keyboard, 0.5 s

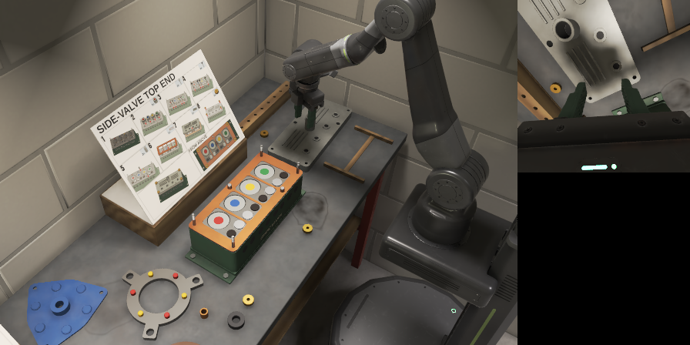R 144 1009 1220, 0 100 0, 56 0 -83, 50. Base. Camera 1149, 0 71 70, 100 0 0

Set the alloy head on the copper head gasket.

> d27 f14 w79 q15
